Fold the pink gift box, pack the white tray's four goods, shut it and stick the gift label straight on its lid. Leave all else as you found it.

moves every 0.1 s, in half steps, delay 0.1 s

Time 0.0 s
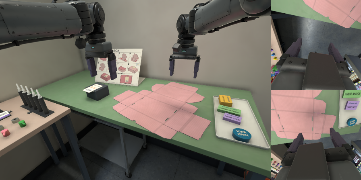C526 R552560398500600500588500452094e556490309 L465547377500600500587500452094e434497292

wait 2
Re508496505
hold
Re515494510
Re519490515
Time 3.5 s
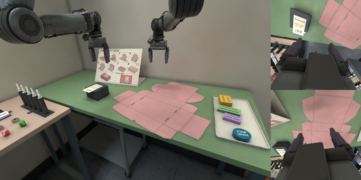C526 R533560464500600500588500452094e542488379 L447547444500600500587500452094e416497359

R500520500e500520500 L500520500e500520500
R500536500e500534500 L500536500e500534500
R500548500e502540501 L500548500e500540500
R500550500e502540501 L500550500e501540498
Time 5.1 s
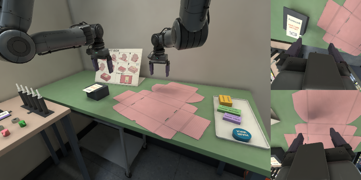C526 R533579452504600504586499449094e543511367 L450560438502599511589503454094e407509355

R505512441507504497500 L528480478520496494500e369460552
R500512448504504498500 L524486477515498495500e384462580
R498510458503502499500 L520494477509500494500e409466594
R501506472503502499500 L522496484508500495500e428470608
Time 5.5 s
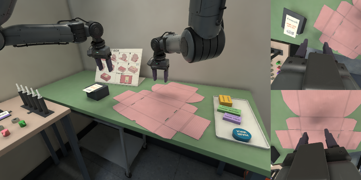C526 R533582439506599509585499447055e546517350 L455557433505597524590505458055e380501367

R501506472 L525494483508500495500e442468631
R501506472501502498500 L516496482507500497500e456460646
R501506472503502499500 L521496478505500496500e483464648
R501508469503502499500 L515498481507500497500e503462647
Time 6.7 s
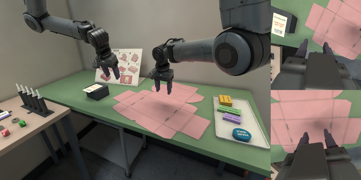C526 R533588411508599514581502441055e557517323 L466566420510594532587507452055e382488436

R502518394500508504500 L504574505475518505500
R500516396498508506500 L498570511475518505500
R499516395496508509500e536462433 L497566512476518504500
R498516396494508510500e523464434 L496562517476516504500
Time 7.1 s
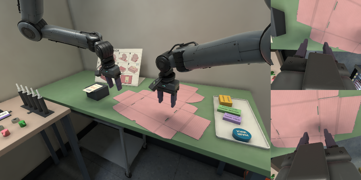C526 R532592387505599514577505437055e567510305 L467582421509599513579500439055e381497424

R498518399491508511500e508466432 L496564517475514505500
R497528405489508514500e499472442 L495572511481512504500
R500546422490506512500e497482465 L497580508489508502500
R499574457 L498584503494504501500
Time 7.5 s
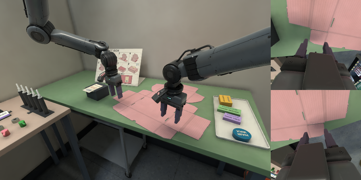C526 R531597365496600507573508432055e570503291 L466598424506600496573493432055e388501425

R498588489 L500578500
R498564503499500502500 L499552502
R499530502 L499526502
R500510500500500500500 L500510500
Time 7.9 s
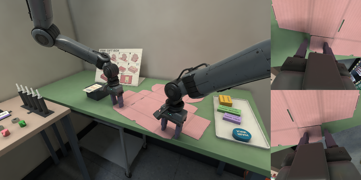C526 R531612362494600505572508431055e568505293 L466612424506600494572492431055e394504424

L501508498
hold
hold
R490506508 L510506488
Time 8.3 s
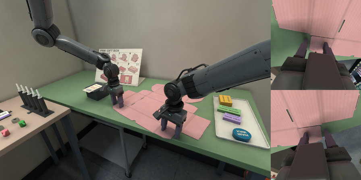C526 R531612362495600505572507431055e567505294 L466612424505600495572493431055e394505423

R482502517 L517502480
R478496519 L520496477
R487488513 L511490486
R486474515 L512474489
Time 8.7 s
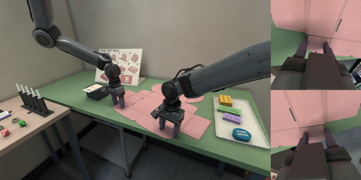C526 R529612363496600504572505431058e566507295 L468612422504600496572494431057e395506423

R485462516 L517462485e492494505
R478454519505500503507 L521456478e495496504
R478458519 L521460478496500495507
R499486502 L501488498496500495500
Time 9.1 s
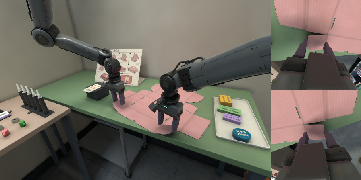C526 R528604365497600503572505431058e566506293 L469604421504600496572495431058e394505423

R522520481e523484491 L478520519
R527540477506500506500 L473540523494500494500
R515542488506500509500 L487542513494500491500
R494526506506500509500 L506526494494500491500
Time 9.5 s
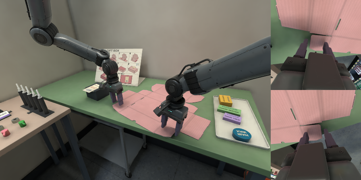C526 R531609362493599507572510431055e569503291 L466609424508599492572489431055e392503424

R479502518507500507500 L519502481493500493500
R477470521510500511500 L523470479490500489500
R478446519514500516495 L522446481486500484494
R465438532519500519500 L535438468483500482500
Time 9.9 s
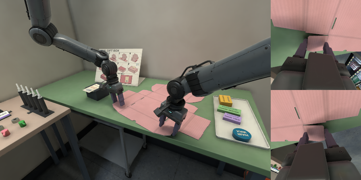C526 R528607364486598513571520432057e568503291 L468606422515598486571480433057e391503424

R453442544519500519483e508494495 L548444455481500481483
R444462550513500513500 L554464449488500485500
R443484551 L554484449
R443506551 L555506447498500499500e539526487
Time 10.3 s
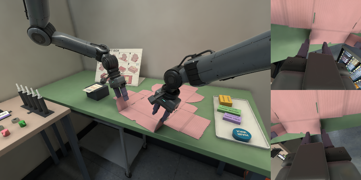C526 R518596374476594523568534435041e569502290 L478596412525594477568466435042e390503423

R447522549 L553522451
R463530536 L539530465
R475532520 L524534477
R485538512 L514538485
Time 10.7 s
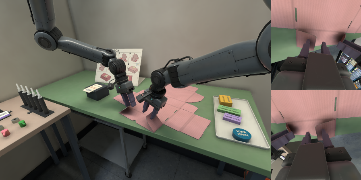C526 R509601383476594524568534435040e560510298 L488601403525594476568466435040e398508419

R489540510 L511540490
R494526506 L506526494
R499510502 L501510498
hold
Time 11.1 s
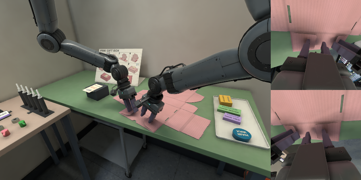C526 R507608385476594523568534435041e557512302 L490608401525594477568466435040e402511417

R500496500500500500514 L500496500500500500515
R499458502497500498500 L501458498502500504500
R501416498493500493500e511492486 L499416502507500507500
R520404487489500488500 L485404519511500512500
R542416475486500484500 L471416541514500516500
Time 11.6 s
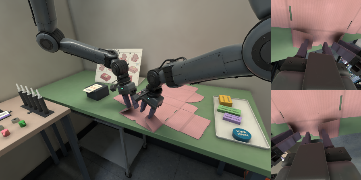C526 R507598385478595521569530434047e558512300 L490599401522595479569470434055e400510418

R570450469488500485500 L463450569512500515500
R593482470489500488500 L462480589511500512500e499480542
R604498472489500488500 L462498599511500512500
R603506473490500489500 L463506602510500511500
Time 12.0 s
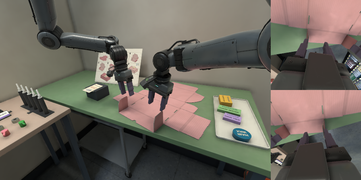C526 R521587378488599512571517432055e557509293 L483587415512599488572483432055e399507424

R603518473491500492500 L465516599506500509500
R602526475494500494500e527490496 L468524598504500505500
R598534480e546484499 L472534596503500502500
R597542482 L474544593
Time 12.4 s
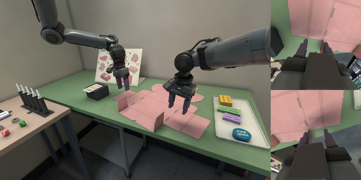C526 R543590372494600506572509431055e558507290 L475590437506600494572491432055e399503431

R592546483 L473546590
R584544485 L475542584
R554526490 L485526552
R518508497
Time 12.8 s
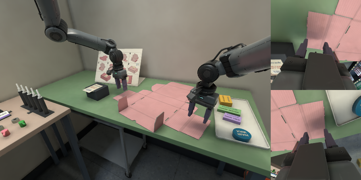C526 R564600368494600506572508431055e567504290 L470600457506600494572492431055e402501436

L498500499
hold
R500506500 L502506501
R502538501 L503538499
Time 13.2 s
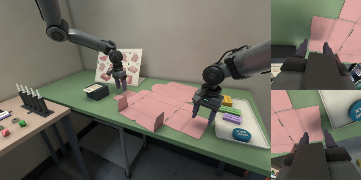C526 R566601368494600506572508431055e568503291 L470601459506600495572492431055e402500437

R502566504 L503566499
R501554503 L503554499
R498526503 L503526499
R492508509 L507510493
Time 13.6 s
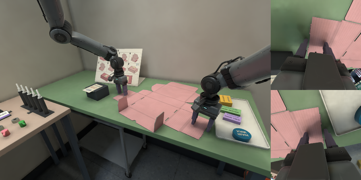C526 R566611368494600506572508431055e567506294 L470611459506600494572492431055e407503435

R486502515500500500500 L514502485
R482498517 L516498482
R489490510 L510490488
R488474511 L513474487
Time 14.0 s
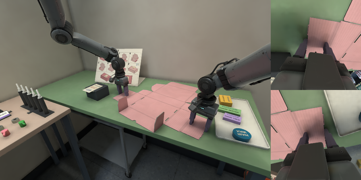C526 R565612370495600504572506431057e566507296 L471612458505600496573494432057e408504435

R484462514 L517462485
R479456518 L522458481
R474456522502500504507 L527458477
R471462527 L532462473496500495506
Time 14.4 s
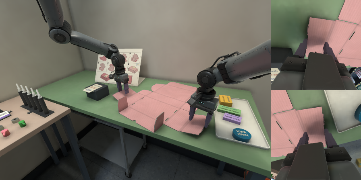C526 R564605371496600504572505431058e565506294 L472605457504600496573495432058e405503435

R467466529e493506507 L535468468
R462472533e491510511 L539472465
R466480531507498504500e486512510 L535480468
R491494506e500498493 L508494491e497496505
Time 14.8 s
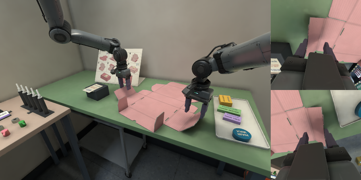C526 R559596375497600503572504431057e563508297 L477596453503600497573495432057e406503435

R522506488 L488508519496502495500
R539506518 L517508537498502496510
R541500566 L563500546
R535504594 L586502548
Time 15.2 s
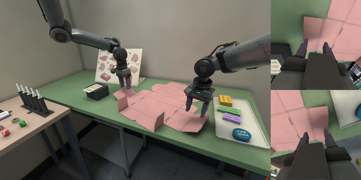C526 R562596376494600505573508432055e564508297 L479597455506600494572492431054e408502437

R526514593 L588512537500500500497
R519520588 L588522526
R517520585 L583522522
R510514551 L551512516502500501500
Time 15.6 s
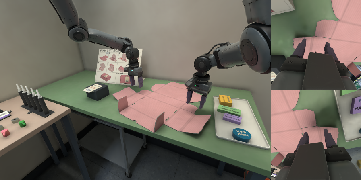C526 R569599397494600505573508432055e565514317 L498599463506600494572491431065e429503440

R502504516
L496504495
R498500499
hold
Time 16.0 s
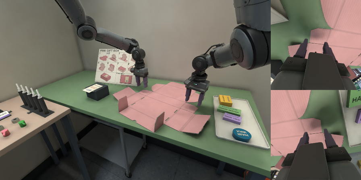C526 R570601403494600505572508432055e566514324 L505601465506600495572492431055e437502441

hold
hold
hold
hold
R499538502 L503538499
